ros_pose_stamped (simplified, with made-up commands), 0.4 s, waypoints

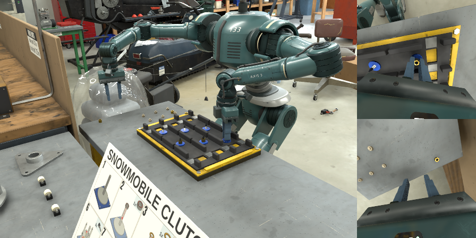R 539 -262 102, 0 0 -100, 97 -24 0, 39. L 330 259 51, 0 0 -100, 38 92 0, 12. Base. Camera 1019 1070 585, -48 -78 -40, -84 54 -5
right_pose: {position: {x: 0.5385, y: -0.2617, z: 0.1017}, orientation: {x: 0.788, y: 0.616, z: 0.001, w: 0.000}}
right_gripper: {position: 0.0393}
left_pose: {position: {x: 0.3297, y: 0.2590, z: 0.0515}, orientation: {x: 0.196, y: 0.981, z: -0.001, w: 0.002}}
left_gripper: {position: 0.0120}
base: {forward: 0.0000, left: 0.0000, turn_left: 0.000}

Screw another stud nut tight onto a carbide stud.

right_pose: {position: {x: 0.5377, y: -0.2621, z: 0.1010}, orientation: {x: 0.790, y: 0.612, z: 0.001, w: 0.000}}
left_pose: {position: {x: 0.3290, y: 0.2591, z: 0.0520}, orientation: {x: 0.609, y: 0.793, z: 0.000, w: 0.001}}
left_gripper: {position: 0.0060}
